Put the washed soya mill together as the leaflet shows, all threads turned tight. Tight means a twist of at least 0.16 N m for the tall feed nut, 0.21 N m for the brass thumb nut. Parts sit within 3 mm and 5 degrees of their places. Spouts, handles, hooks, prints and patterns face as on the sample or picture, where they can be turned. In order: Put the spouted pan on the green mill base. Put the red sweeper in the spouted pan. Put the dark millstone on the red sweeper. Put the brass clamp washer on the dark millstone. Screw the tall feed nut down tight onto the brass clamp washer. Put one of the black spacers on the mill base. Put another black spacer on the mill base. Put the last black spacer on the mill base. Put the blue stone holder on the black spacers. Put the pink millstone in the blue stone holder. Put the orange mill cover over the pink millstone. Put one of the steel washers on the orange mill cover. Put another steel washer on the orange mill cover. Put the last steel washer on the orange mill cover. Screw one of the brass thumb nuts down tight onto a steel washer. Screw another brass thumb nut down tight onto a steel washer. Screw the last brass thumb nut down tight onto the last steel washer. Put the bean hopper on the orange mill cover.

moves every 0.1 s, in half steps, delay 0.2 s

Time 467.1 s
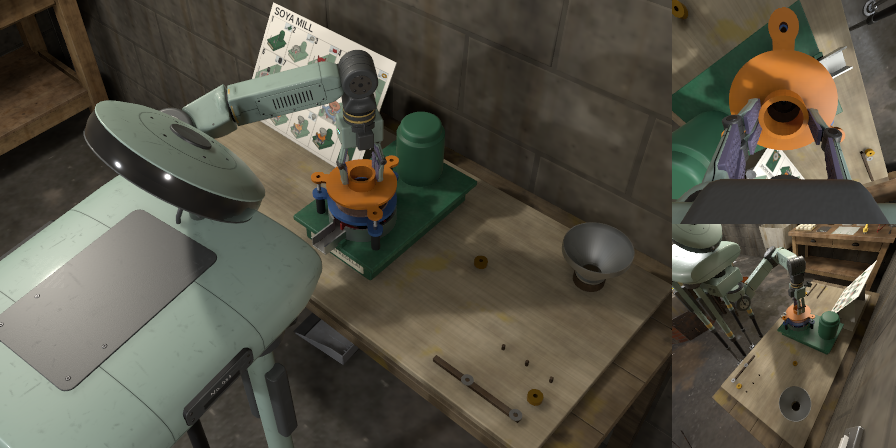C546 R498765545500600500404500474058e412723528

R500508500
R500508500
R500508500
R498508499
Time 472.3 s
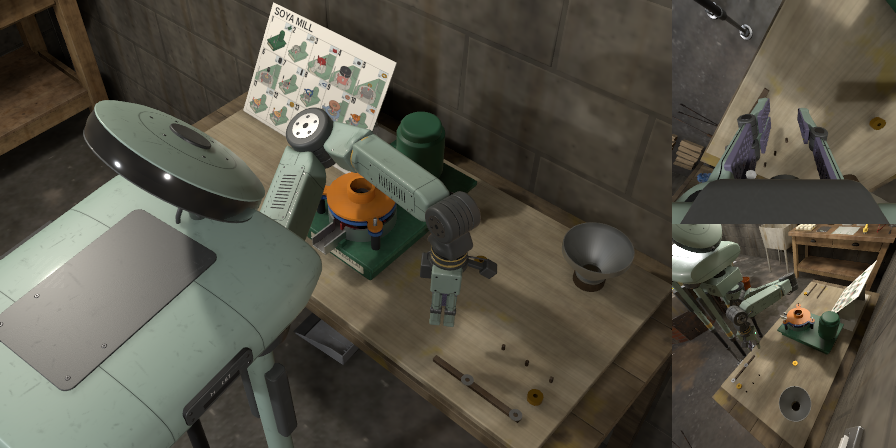C546 R536786468499600500524500597036e477736538

R535534430498554499500
R527534447500542497500
R516532467500526497500
R507528488
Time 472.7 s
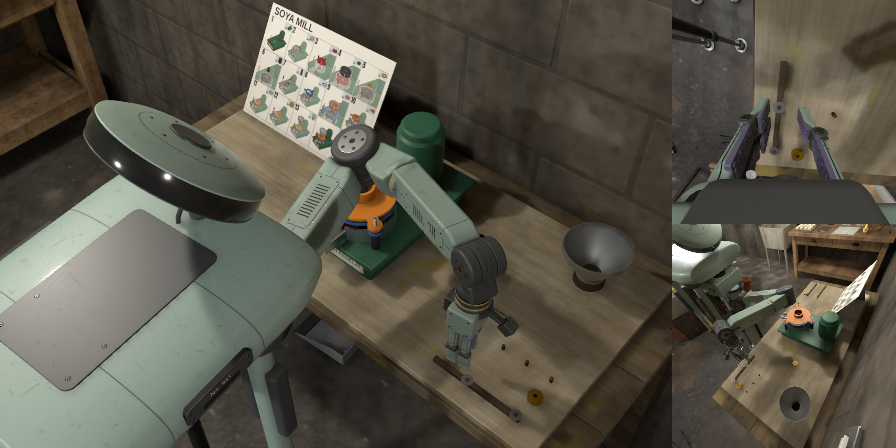C546 R544794451499600501564500577036e498740530

R501518498500502500500
hold
hold
hold
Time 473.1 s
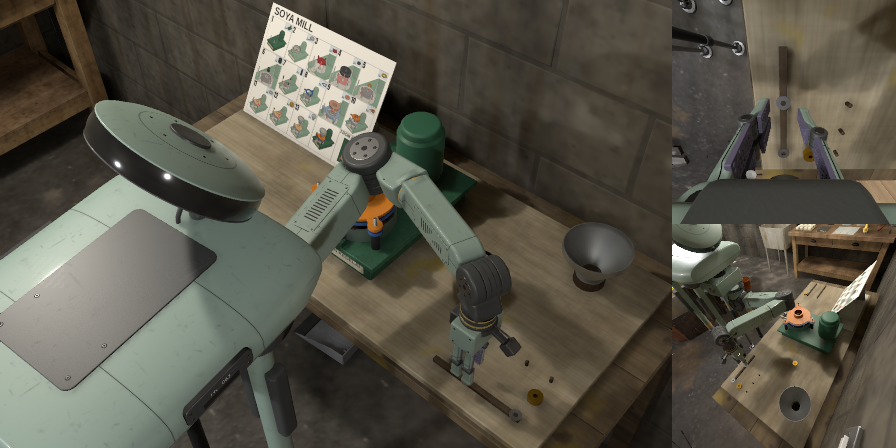C546 R546799448500600501570500571036e503743527

R499508502498498499500e498514506
R499518502
R499530502
R500540500
R500536500
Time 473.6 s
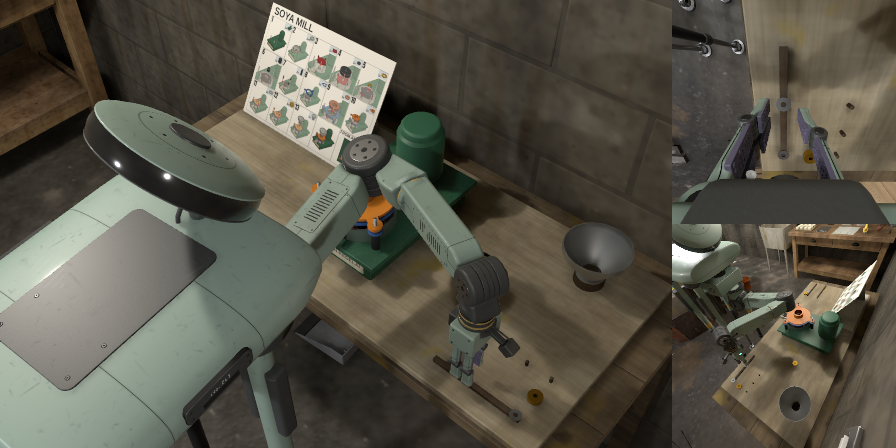C546 R546801448500600500570500571036e503745528

R499524502500500500484
R498512499
R500506500
hold
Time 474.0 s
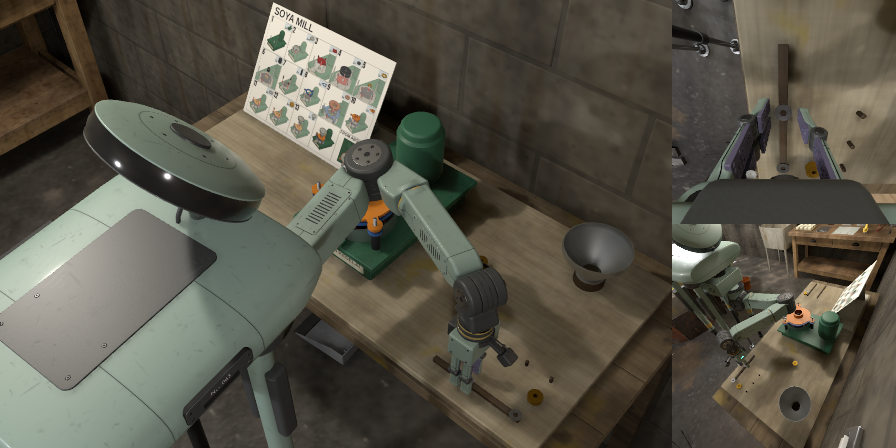C546 R546808449500600500570500572035e503748528

hold
R500502500500500500497
R500502500500500500490
hold
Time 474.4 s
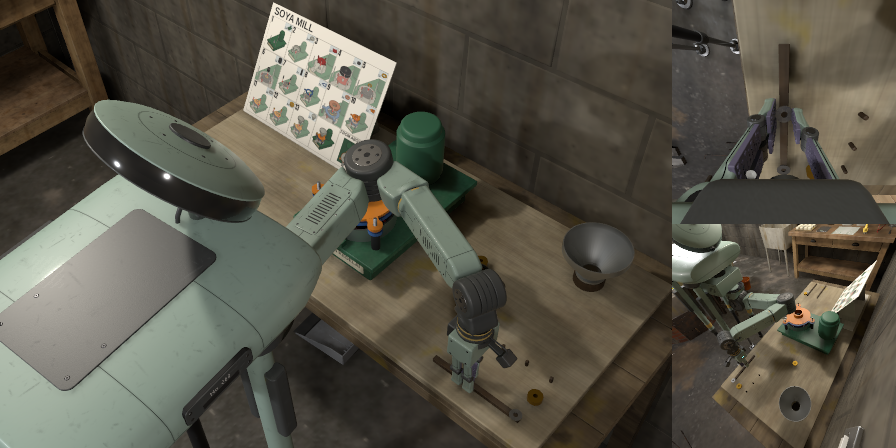C546 R545808448500600500570500572020e503749528

R502502501500500500506
R500500500
hold
hold
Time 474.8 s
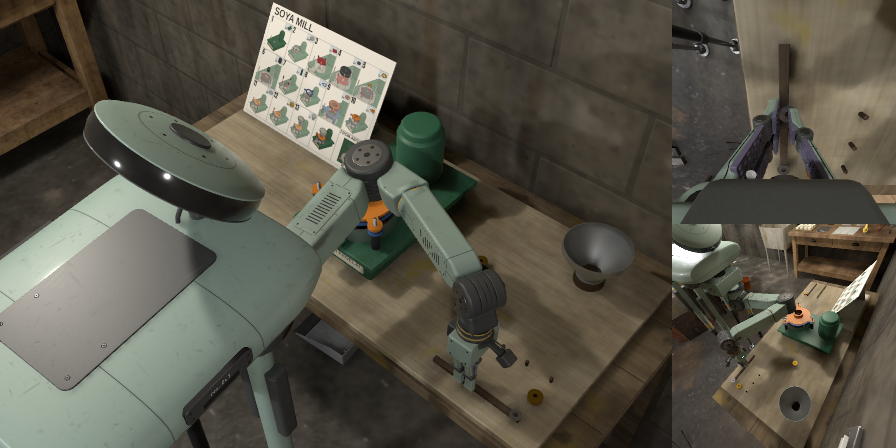C546 R545808448500600500570500572010e503749528

hold
R500500500500500500516
hold
hold
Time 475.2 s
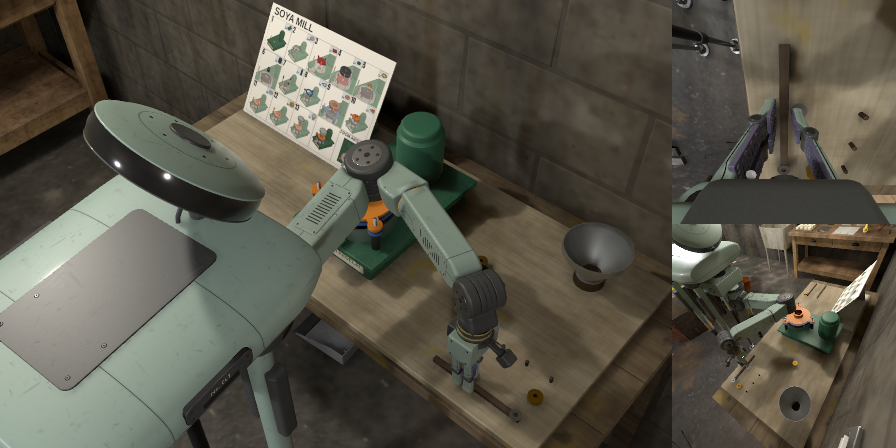C546 R545808448500600500570500572020e503749528

hold
hold
hold
R500488500
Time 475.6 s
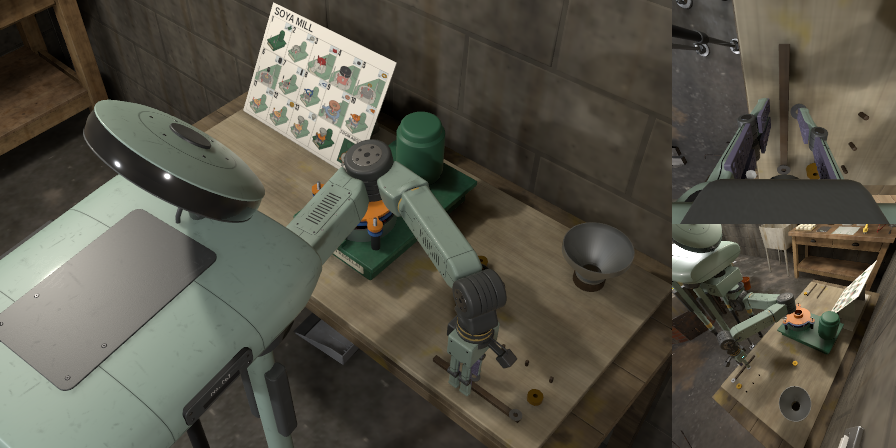C546 R545808448500600500570500572036e503749528

R499474502
R499454502
R500444500
R500456500
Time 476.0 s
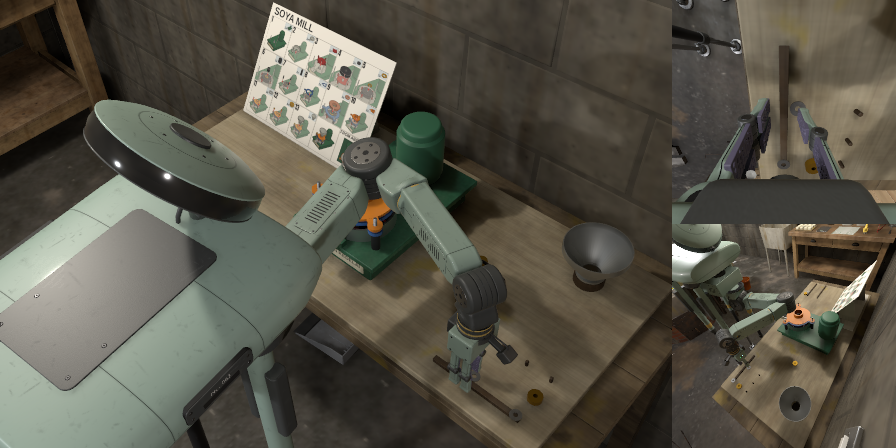C546 R545804449500600500570500572036e503747528

R501478498
R500502500
R500516500
R500514500
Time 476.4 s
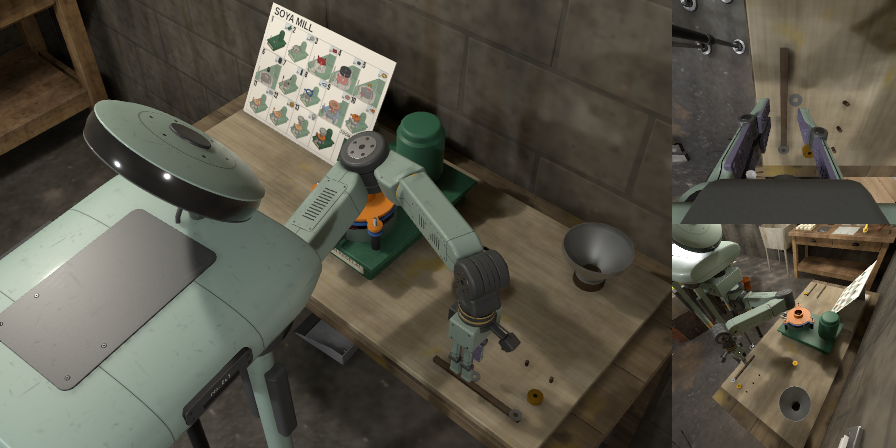C546 R545796448500600500570500572036e502743528

hold
hold
hold
B501506500
B502515500
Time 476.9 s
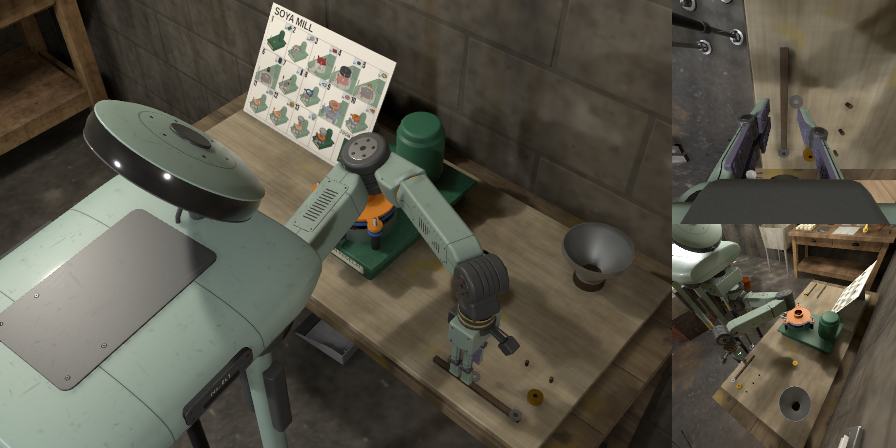C546 R545798448500600500570500572036e502744528

B504524500
B504528500
B504526500
B503520500
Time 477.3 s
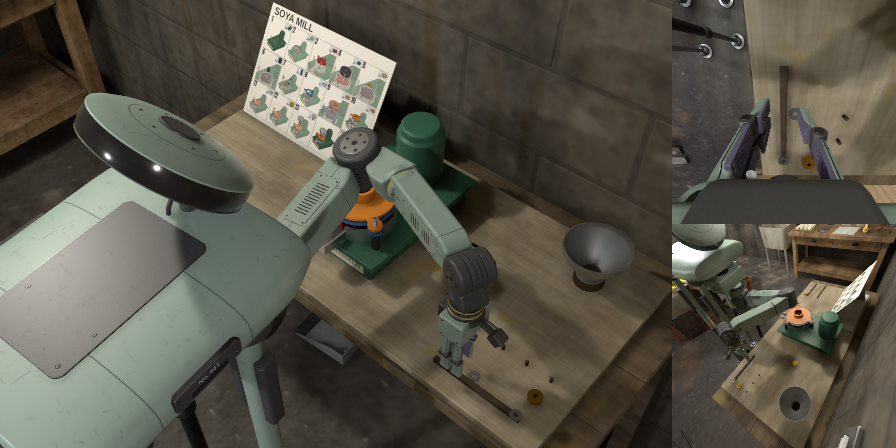C546 R540798454500600500570500572036e498744532

B502511500
hold
hold
hold
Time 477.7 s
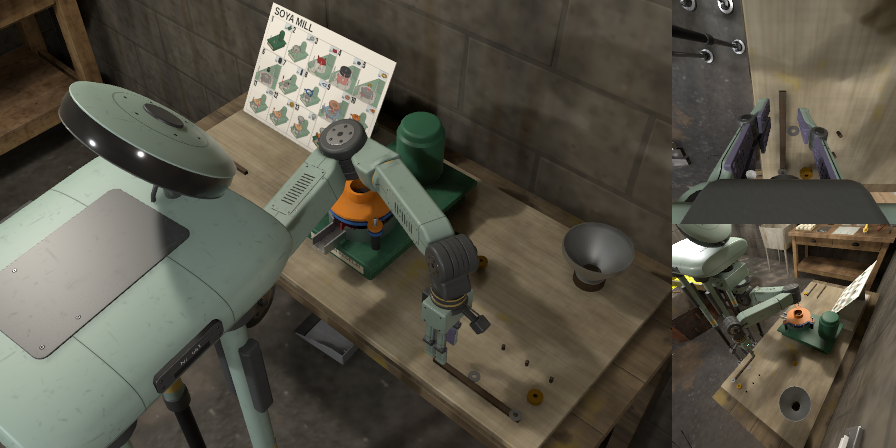C546 R535798460500600500570500572036e492744539

hold
hold
hold
R503500500500510500480
R504500498501522498500
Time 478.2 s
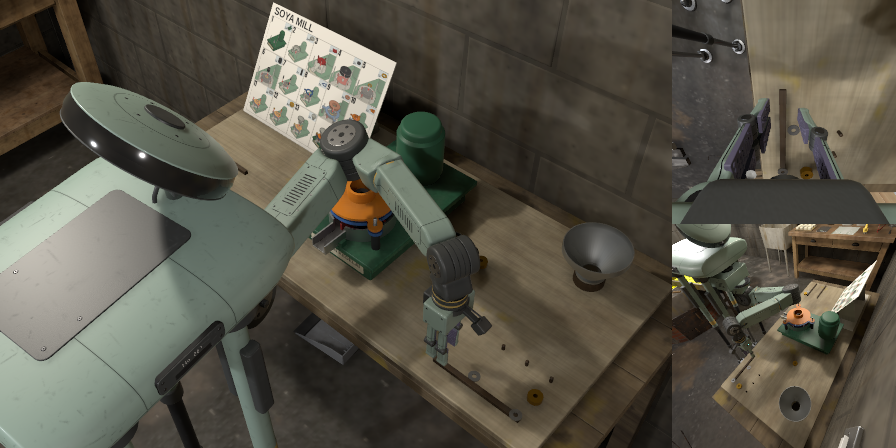C546 R535798459500600500570500572036e492744539

R508500496501538498500
R512502494503554500500
R513502493504564498500
R515502491504568498500
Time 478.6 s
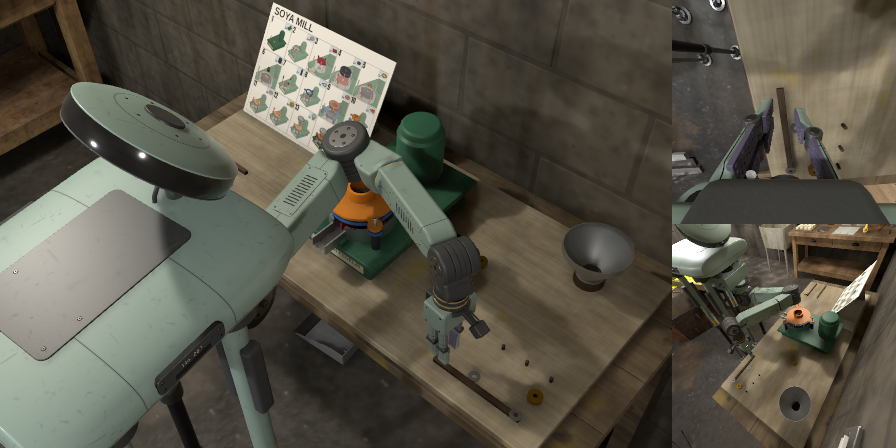C546 R536798459501600500581499559023e493745538

R516500492504570498500
R516500492506570499500
R516500492506570499500
R515502491506570499500
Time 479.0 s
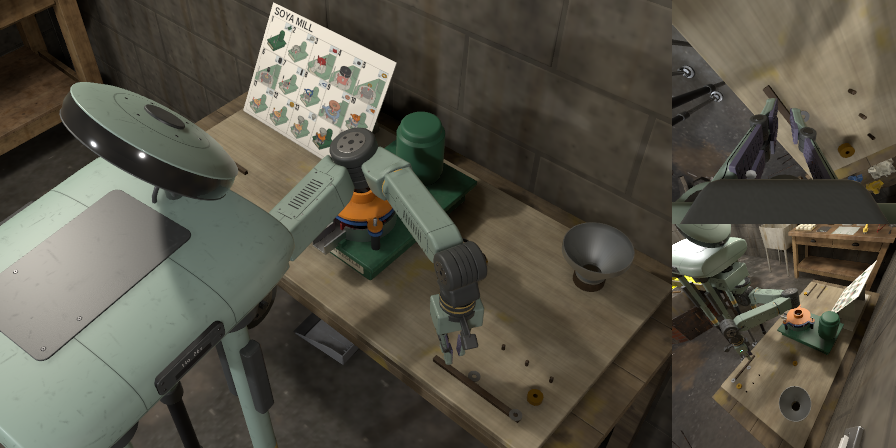C546 R539799457503600503599497512016e497747536

R515502494506570499500
R515500494506570502500
R516500492506570502500e507484491
R516502492507570501500e507476488
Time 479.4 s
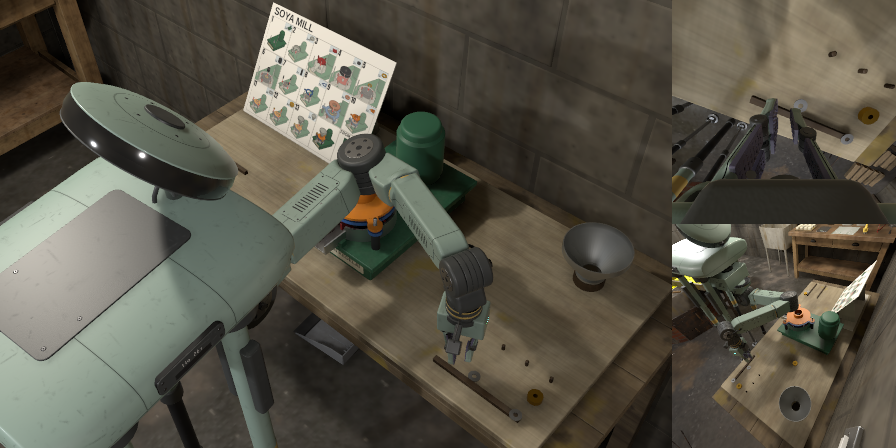C546 R543799455505600505592497460016e501749533

R516500492507568501500
R515500491506570502500
R513502493508570503500
R515502494509570502500
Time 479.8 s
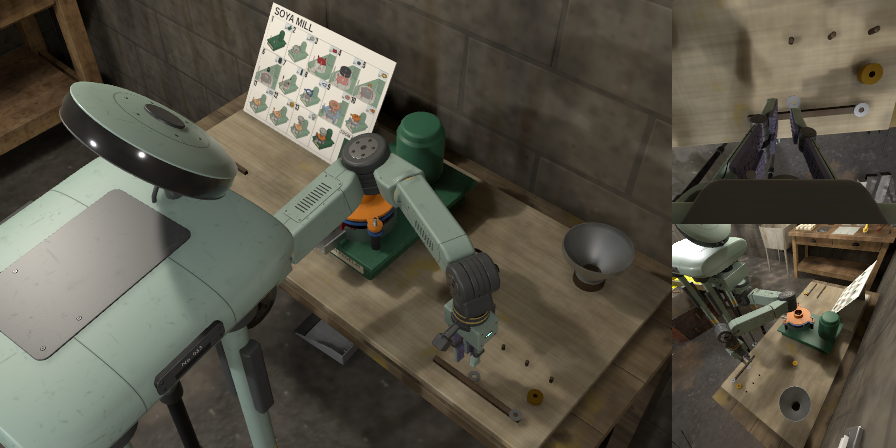C546 R547799454507600507558502419016e503747530

R516502492509570502500
R515500491509570505500
R516500492509570505500
R516500492510568503500
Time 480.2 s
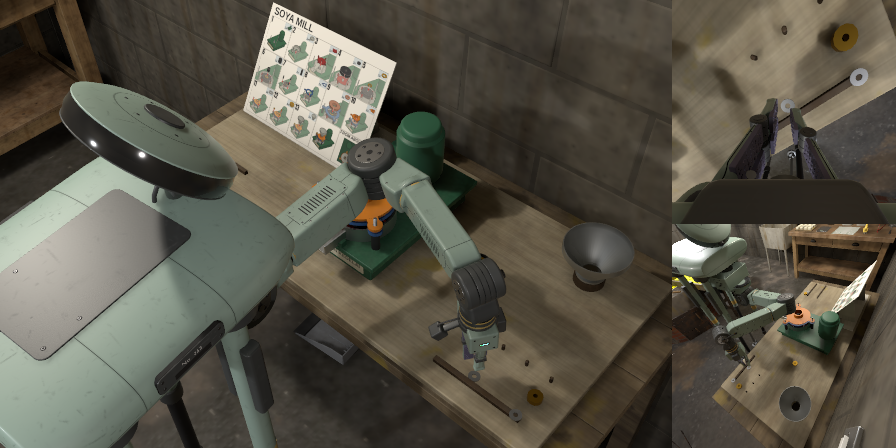C546 R550799452509599509509508401016e506748528

R513500493510568503500
R513502493509566505500
R512506494508554503500
R508512496506538502500
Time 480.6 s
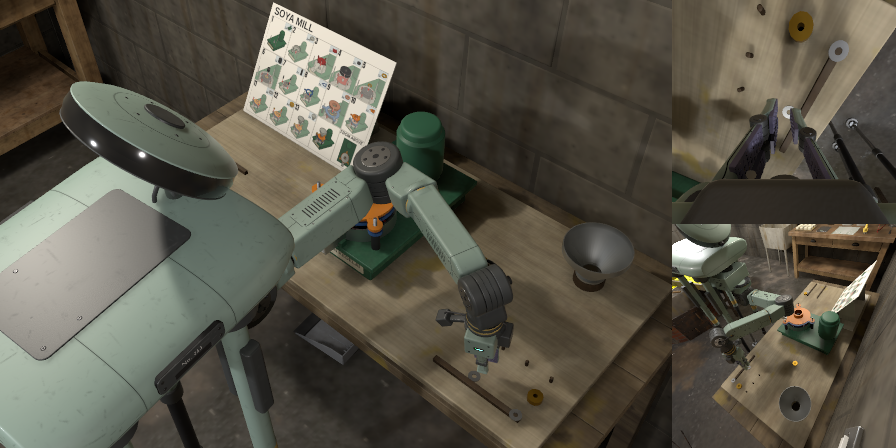C546 R553799450511599511458515411016e508747525

R504520498503522502500e505516497
R503526500502510501500e505518497
R502518501e500512503
hold
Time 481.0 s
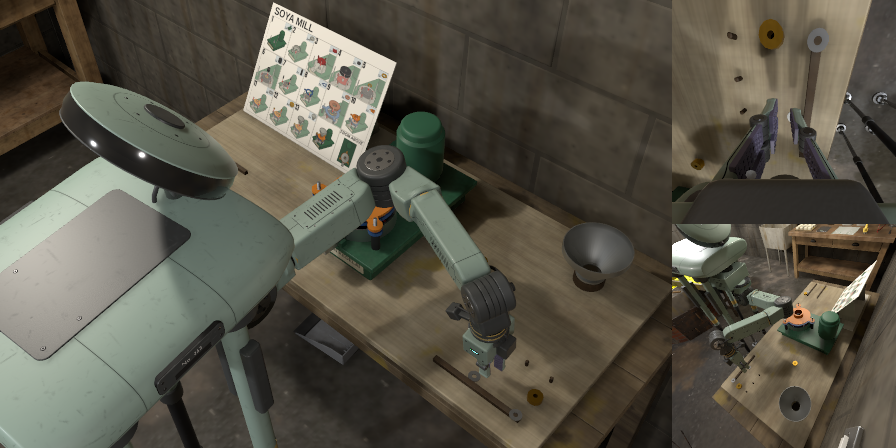C546 R555802449512599512432517429016e510749524

hold
hold
R501512498
R502522497
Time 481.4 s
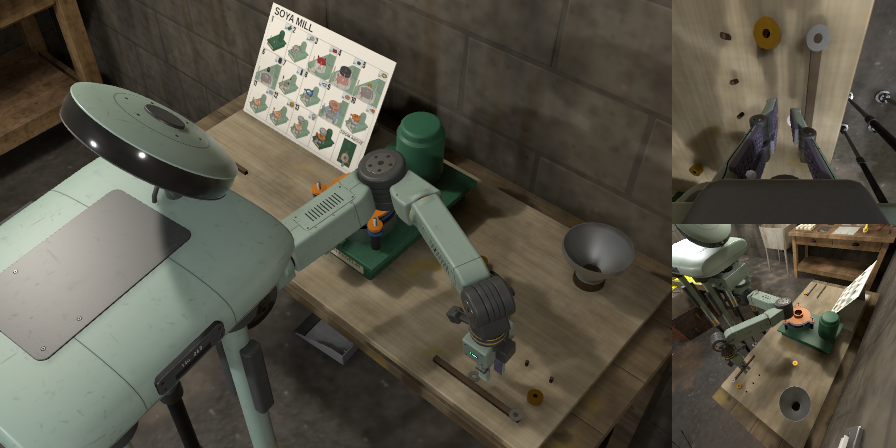C546 R555804450512598512431517430016e510751524

R501528498
R499526502
R490516510
R480504519
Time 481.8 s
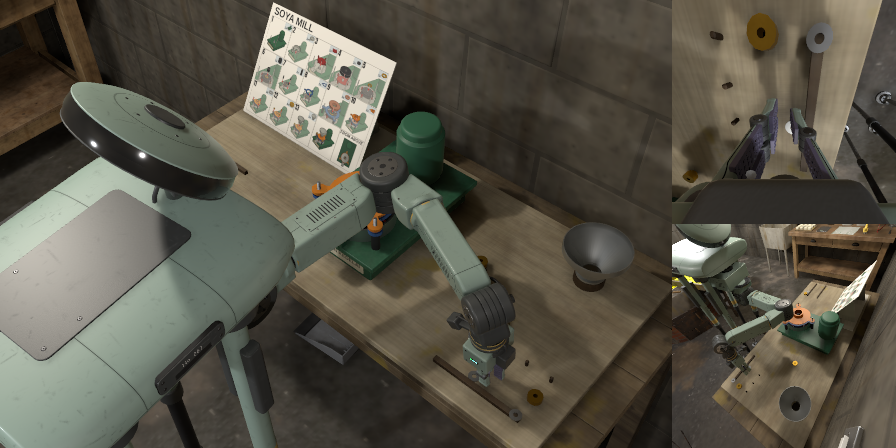C546 R555809449512598512431517430016e510753524

R466502534
R457502542
R453502547
R453502547
